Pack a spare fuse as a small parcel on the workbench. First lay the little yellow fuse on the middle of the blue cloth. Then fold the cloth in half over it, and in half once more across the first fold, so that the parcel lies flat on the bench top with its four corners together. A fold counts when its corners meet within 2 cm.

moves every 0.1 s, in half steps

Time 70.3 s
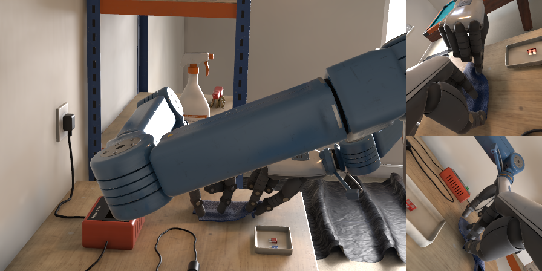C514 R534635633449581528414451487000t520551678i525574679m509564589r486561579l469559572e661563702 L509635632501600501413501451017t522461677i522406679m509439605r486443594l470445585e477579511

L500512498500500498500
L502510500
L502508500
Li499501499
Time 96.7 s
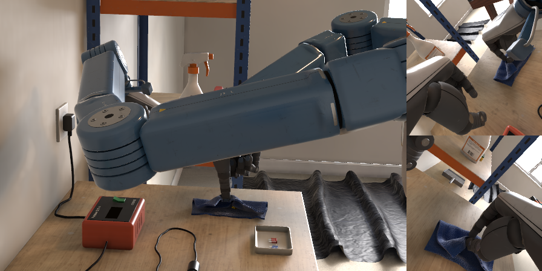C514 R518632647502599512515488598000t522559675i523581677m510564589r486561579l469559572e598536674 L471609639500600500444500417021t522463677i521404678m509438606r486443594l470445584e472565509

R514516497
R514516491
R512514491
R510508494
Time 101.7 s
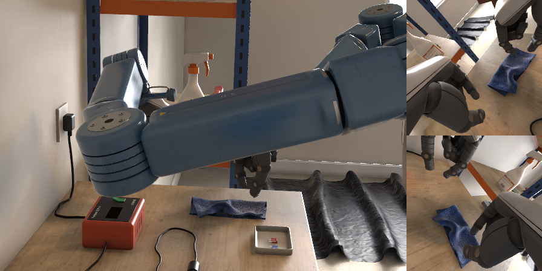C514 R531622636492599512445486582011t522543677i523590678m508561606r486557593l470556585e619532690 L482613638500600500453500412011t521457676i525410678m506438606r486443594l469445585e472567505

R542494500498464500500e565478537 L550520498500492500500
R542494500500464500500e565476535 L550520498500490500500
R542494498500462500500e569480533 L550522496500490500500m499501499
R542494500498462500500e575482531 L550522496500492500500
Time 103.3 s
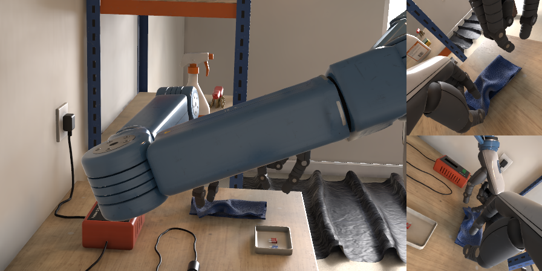C514 R547621636486599503402486515012t522543677i525590678m506562606r486557593l470556585e657518704 L505630636500600500464500407011t521457676i529411678m503438606r486443594l469445585e475575500

Rm499500500
Rm499500500
Rm498500500 Lt500498500i499497500
Ri501501500 L502500502502498500500i499498500
L500502504502496500500i499498500
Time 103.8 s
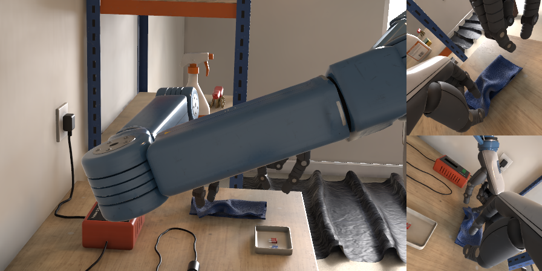C514 R547621636486599503402486515011t522543677i526589678m504562606r486557593l470556585e657519704 L505630636500600501465501406010t521455676i530410678m502438606r486443594l469445585e475575500

Rm498500500 L498506504504492498500i499498500
L498506504506490498500
Ri501501500 L498510504506490498500i499500500
Rm498499500 L498508506506492500500t501490497i501504498m499500498r500500498l501499498
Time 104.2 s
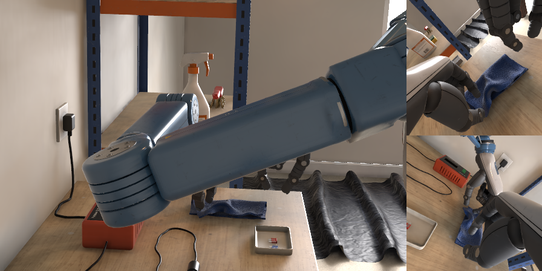C514 R547621636486599503402486515011t522543677i528589678m503562606r486557593l470556585e657519704 L504632637502600505471505404010t521455676i530409678m502438606r486443594l469445585e476577498

Ri501501500 L500512504504494500500t500500501i499494500m499500500r499500500l501500500
Rm498499500 L502510502t500502501i499496501
Ri501502500m498500500 L502508500502498500500i499499502
L502504500
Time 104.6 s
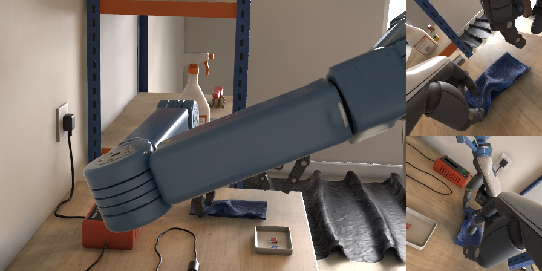C514 R547621636486599503402486515011t522543677i530589678m502562606r486557594l470556585e657519704 L504634638502600506474507404011t521455677i531405679m501439605r485443594l470445585e477578497

Li499507500
Lt501487496i500509496m500499499r500500498l500500498
Lt503468489i503527490m500500497r500500496l501500496
Lt500502501i499498500m500499501r500500501l501500500
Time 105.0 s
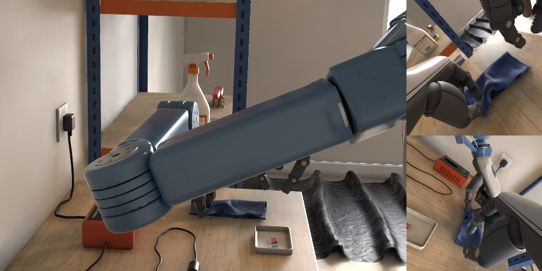C514 R547621636486599503402486515011t522543677i530590678m501562606r486557594l470556585e657519704 L504635638502600506474507404000t523436671i534422673m501439603r485443592l470445582e477578497

Li495493504m501499502r500500502
Lt499510503i493486503m503499502r500500502l500500502
Rr499500500 Lt502479493i498515494m503500497r500499497l500499498
Lt500504500i496498500m503500501r501500500l501500500
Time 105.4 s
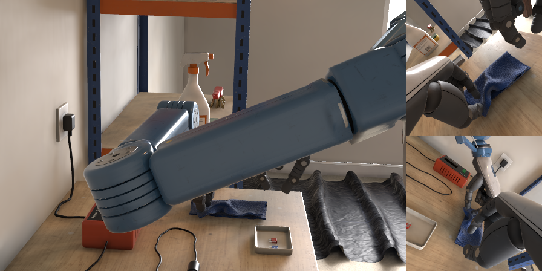C514 R547621636486599503402486515011t522543677i530590678m501562606r485557594l470556585e657519704 L504635638502600506474507404000t523438673i529417675m504439603r485443592l469444583e477578497

Li495498502m502500501r500500501l501500501
Li495491503
Li498500500
Lt500494499i500505498r500500499l500500499
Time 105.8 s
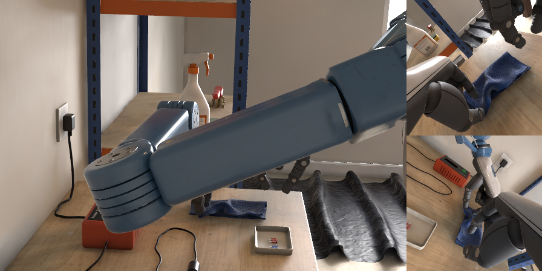C514 R547621636486599503402486515011t522543677i530590678m501562606r485557594l470556585e657519704 L504635638502600507474507404009t522455676i525410678m506439605r485443594l470445585e477578497

Lt502477493i504521493m500499497r500499496l500499497
Lt504462485i506534486m499500495r500500496l501500496
Lt505461481i507537482r500500496l501499496
Lt503472485i498525487m500500495r500500496l501499496
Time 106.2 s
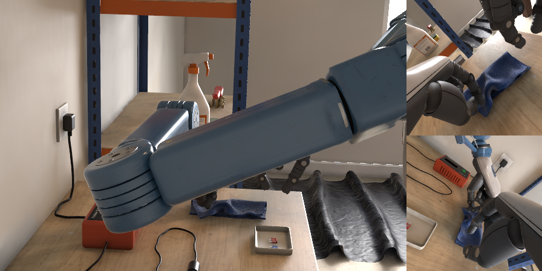C514 R547621636486599503402486515011t522543677i530590678m501562606r485557594l470556585e657519704 L504635638502600507474507404000t517425666i531434669m505439600r486443589l470444580e477578497

Lt507482490i496515492m502500496r500499496l501499496
Lt505530511i497478509m501500503r500500503l500500502
Lt506528511i498478509m500500505r500502505l500501503
Li497479508m500499505
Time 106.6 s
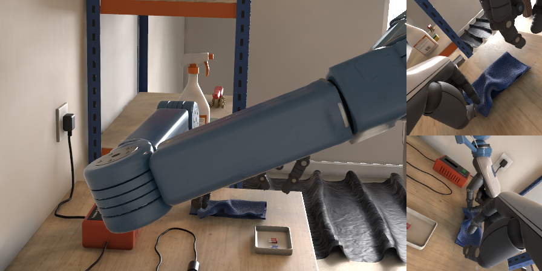C514 R547621636486599503402486515011t522543677i530590678m501562606r485557594l470556585e657519704 L504635638502600506474507404000t515447675i524419677m507438602r486444591l469444581e477578497

Lt509515505i498487504m501500503r500500503l500500502
Lt505504501i499496501m500500502l500500503
Lm499501502
Li500499500r500499501
Ll501501501
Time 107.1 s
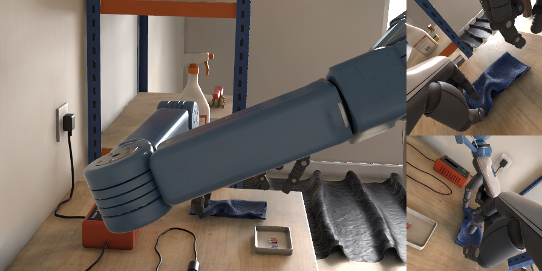C514 R547621636486599503402486515011t522543677i530590678m501562606r485557594l470556585e657519704 L504635638502600506474507404008t521455677i523413678m507438605r486443593l469444584e477578497

Li500499500m499500500
Li500499500
Li501499500
Lm499500500
Li501498500
Lm499500499
Lm499501499
Lm499501499
Li500499500m499501500
Lm498500500
Li501499500
hold
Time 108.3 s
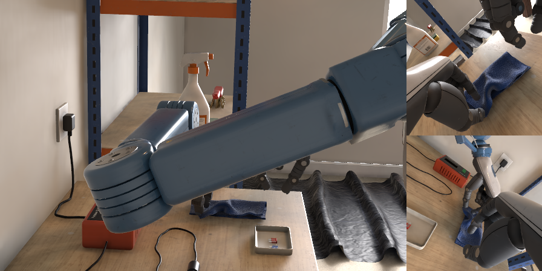C514 R547621636486599503402486515011t522543677i530590678m501562606r485557594l470556585e657519704 L504635638502600506474507404007t521455677i527414678m504438606r486443594l470445585e477578497

Lm498501499
Li501498501
hold
Lm498500499
Li501499500
Lm498500500
Lm498500500
Li500498500
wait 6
L502500500
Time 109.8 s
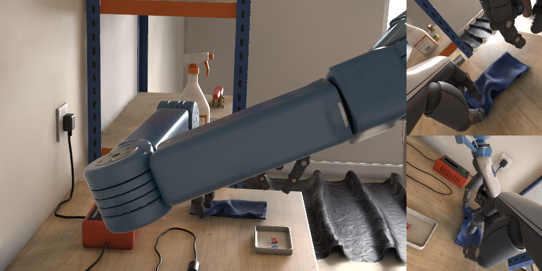C514 R547621636486599503402486515011t522543677i530590678m501562606r485557594l470556585e657519704 L504635638502600507474507404007t521455677i530414678m501438606r486442594l470445585e477578497

L502504500
L502508500
L504508502i498498500m500500499
L504508502t500496499i497500500m502500499r500500499
